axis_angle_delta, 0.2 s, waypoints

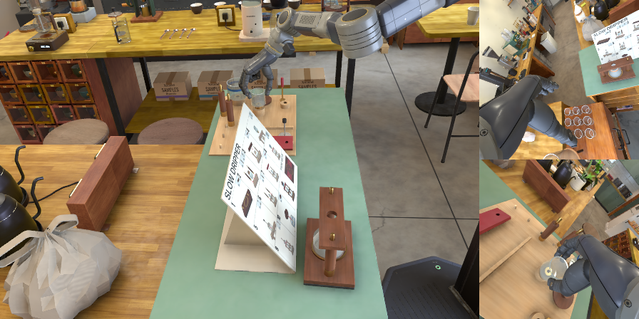R 543 -466 1010, 0 0 -100, 99 -16 0, 40, tips 15 19 124, 24 74 125, 6 74 125, -10 41 57, -21 40 52. L 362 368 1349, 0 0 -100, -100 0 0, 96, tips 15 12 123, 21 -106 124, 4 -106 125, -13 -107 122, -28 -104 102. Base. Camera 827 661 1613, -14 -79 -60, -97 24 -8

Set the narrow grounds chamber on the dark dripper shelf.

right position: 0.0 0.3 2.9; rotation: 0.43 0.49 0.76 0.1; gripper: 2.5; thumb: 0.1 1.7 -0.3; index: -0.1 -0.9 -0.2; middle: 0.0 -0.9 -0.2; ring: -0.1 0.1 -0.1; little: 0.0 0.1 -0.1
left position: 0.0 0.0 0.0; rotation: 0.12 -0.99 0.01 0.1
base: 0.0 0.0 0.0
